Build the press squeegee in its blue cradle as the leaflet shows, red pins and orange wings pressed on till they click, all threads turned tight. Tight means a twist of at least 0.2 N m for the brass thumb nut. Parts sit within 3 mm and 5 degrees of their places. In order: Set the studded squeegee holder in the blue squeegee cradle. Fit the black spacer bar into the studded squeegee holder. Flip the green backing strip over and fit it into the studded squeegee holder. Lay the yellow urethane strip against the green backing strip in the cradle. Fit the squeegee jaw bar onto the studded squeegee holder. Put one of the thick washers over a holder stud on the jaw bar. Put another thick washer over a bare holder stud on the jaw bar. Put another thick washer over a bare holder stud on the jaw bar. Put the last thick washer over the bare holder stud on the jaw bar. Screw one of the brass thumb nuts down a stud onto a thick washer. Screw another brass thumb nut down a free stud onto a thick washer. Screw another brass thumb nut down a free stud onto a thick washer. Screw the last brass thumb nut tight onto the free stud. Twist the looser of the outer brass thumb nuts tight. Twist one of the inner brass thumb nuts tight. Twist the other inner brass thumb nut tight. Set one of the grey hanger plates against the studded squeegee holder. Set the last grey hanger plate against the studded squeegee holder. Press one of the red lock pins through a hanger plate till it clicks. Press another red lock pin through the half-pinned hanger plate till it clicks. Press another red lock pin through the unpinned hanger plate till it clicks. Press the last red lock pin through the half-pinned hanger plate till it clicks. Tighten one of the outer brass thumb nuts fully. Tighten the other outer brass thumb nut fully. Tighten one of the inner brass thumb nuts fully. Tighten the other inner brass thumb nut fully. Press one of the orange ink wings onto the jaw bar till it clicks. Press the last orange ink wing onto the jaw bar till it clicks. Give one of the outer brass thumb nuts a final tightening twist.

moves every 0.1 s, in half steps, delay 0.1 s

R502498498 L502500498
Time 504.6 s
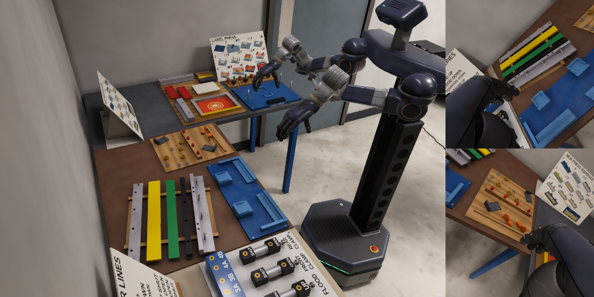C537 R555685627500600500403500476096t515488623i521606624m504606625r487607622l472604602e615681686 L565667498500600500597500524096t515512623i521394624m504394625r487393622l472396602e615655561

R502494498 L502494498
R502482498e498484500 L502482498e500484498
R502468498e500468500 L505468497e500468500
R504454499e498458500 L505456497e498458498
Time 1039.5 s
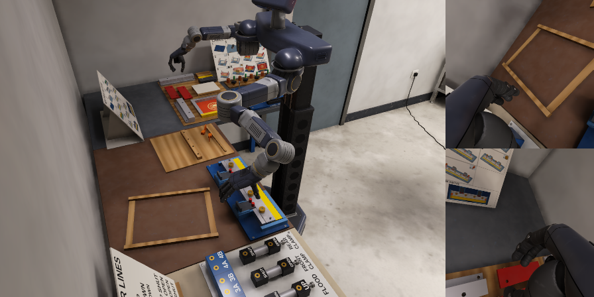C537 R434691700500600500404500529035t515522624i524572625m506572625r490540566l478539559e528646733 L515699451500600500600500492096t515512623i521394624m504394625r487393622l472396602e507645511

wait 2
Li501500500r500508501l500501501
Li502500500m501500500r500538496l502520507
Li502500500m502500500r502563471l505552498
Lr502554450l507563471
Lr502527451l505542452
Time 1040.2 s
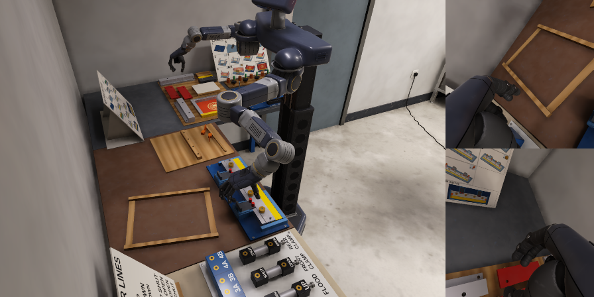C537 R434691700500600500404500529035t515522624i524572625m506572625r490540566l478539559e528646733 L515699451500600500600500492096t515512623i523395624m505394625r488447606l475434607e507645511

Lr501505472
Ll500500482
hold
Lr500500499l501500498
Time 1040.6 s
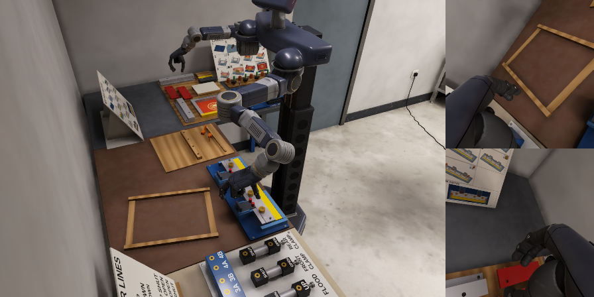C537 R434691700500600500404500529035t515522624i524572625m506572625r490540566l478539559e528646733 L515699451500600500600500492096t515512623i523394624m506394625r490460567l478462561e507645511

L504498498500498500500
L506496497500496497500l500499499
L507492493500492494500e500508500
L508490491500490494500e499518504
L508488488500486494500e500518503
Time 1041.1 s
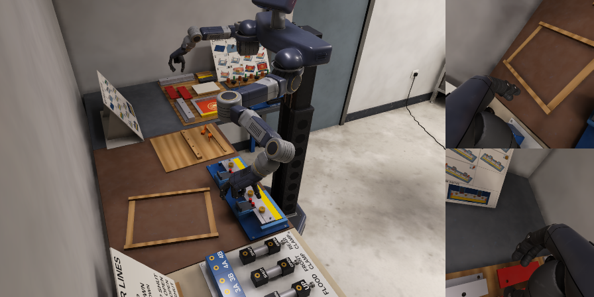C537 R434691700500600500404500529035t515522624i524572625m506572625r490540566l478539559e528647733 L515698450502600500600498495096t515512623i523394624m506394625r490460566l478461560e507646511

L510484487498484493500e500518503
L509480484498482490500e501520501
L507476484498478490500e500526506
L502474483497476492500e502526504
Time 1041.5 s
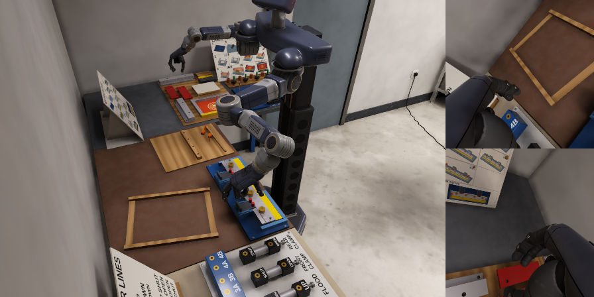C537 R434691700500600500404500529035t515522624i524572625m506572625r490540566l478539559e528646733 L517695447509600500599491507096t515512623i523394624m506394625r490460566l478461560e507650511

L499472483497476492500e503526503
L495468485495476490500e504532504
L490466488494474492500e504536507
L480466489493472493500e504534507
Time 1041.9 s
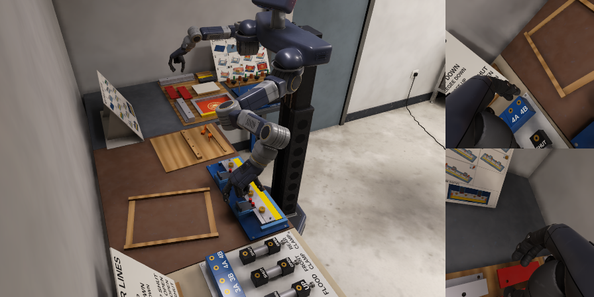C537 R434691700500600500404500529035t515522624i524572625m506572625r490540566l478539559e528646733 L517688443516599500596485525096t515512623i523394624m506394625r490460566l478461560e508656512

L471466492493474493500e507538507
L463466498491476495500e510540507
L451468503491478497500e510538507
L435470510492484500500e512538508
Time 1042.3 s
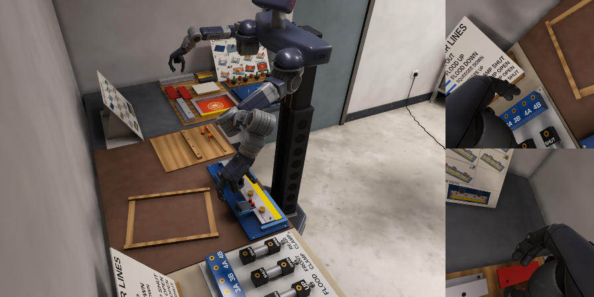C537 R434691700500600500404500529035t515522624i524572625m506572625r490540566l478539559e528646733 L511681441521598498588482545096t515512623i523394624m506394625r490460566l478461560e509665513

L423476518490492502500e513536507
L415482529492496503500e514536508
L408494542494498503500e516536507
L405504554497500503500e516534507
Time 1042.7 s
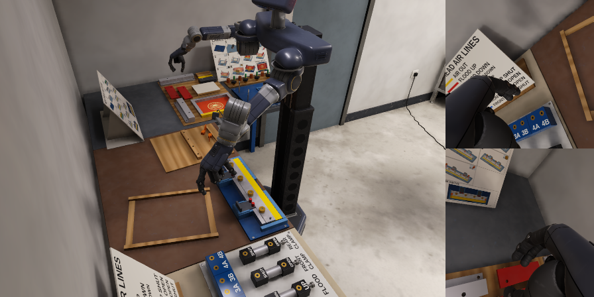C537 R434691700500600500404500529035t515522624i524572625m506572625r490540566l478539559e528646733 L494675445521597493584485553096t515512623i523394624m506394625r490460566l478461560e512672514

L403518565502502504500e519534507
L405530578506504503500e519532507
L414544589508504500500e519530507
L421554599510504498500e519530507
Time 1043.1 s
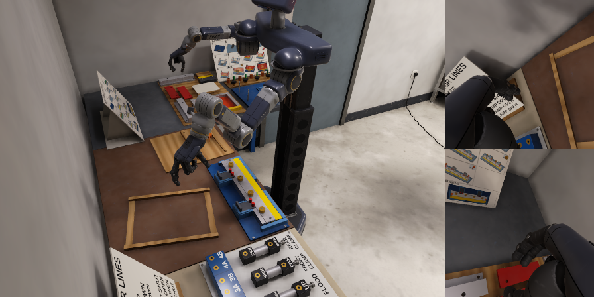C537 R434691700500600500404500529035t515522624i524572625m506572625r490540566l478539559e528646733 L472679459520598493584486552096t515512623i523394624m506394625r490460566l478461560e516680516

L430566607513504495500e519528507
L443574614515504492500e519526507
L456580620517504491500e519524509
L460580641517510494500e516528515
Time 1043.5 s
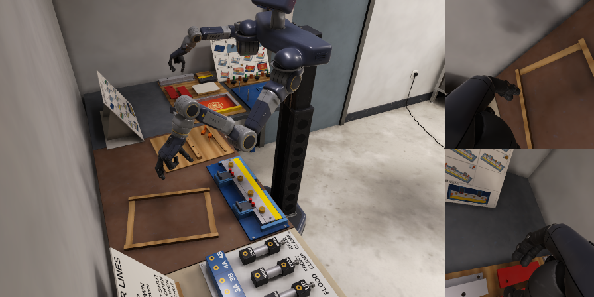C537 R434691700500600500404500529035t515522624i524572625m506572625r490540566l478539559e528646733 L456693483525597501585478547096t515512623i523394624m506394625r490460566l478461560e520686518

L452566691513530504500e511534529
L454546745510550515500e507538545
L477532767509556520500e504536551
L503524745502546518500e501530548
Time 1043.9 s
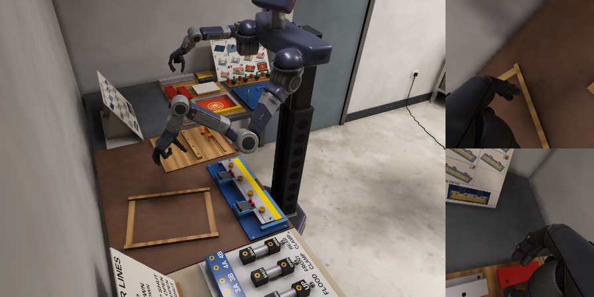C537 R434691700500600500404500529035t515522624i524572625m506572625r490540566l478539559e528646733 L445708525524597504593475526096t515512623i523394624m506394625r490460566l478461560e523693524

L518518706493534519500e497522544
L529514676492526520500e497516541
L540510659496522521500e498514537
L551506647501522520500e500512533
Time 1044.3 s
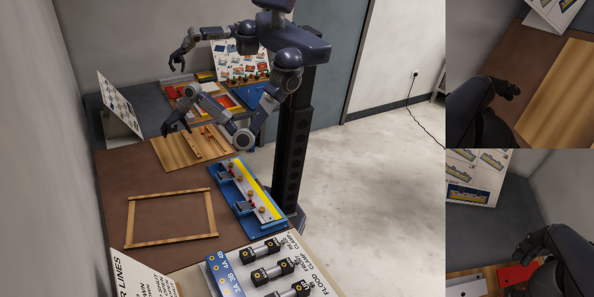C537 R434691701500600500404500529035t515522624i524572625m506572625r490540566l478539559e528646733 L447713572511599496599488498096t515512623i523394624m506394625r490460566l478461560e523699534

L558504634503522517500e499510530
L562502618506522514500e501508528
L561502601506520511500e502508524
L558500582507518510500e502506518
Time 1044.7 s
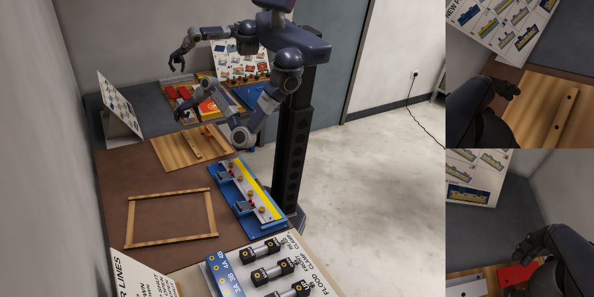C537 R434691701500600500404500529035t515522624i524572625m506572625r490540566l478539559e528646733 L459715603498600496598502482096t515512623i523394624m506394625r490460566l478461560e523701541

L551498565507514507500e503506514
L544498550506512505500e502504513
L534498534504508504500e500502508
L520498519503504503500e499502504
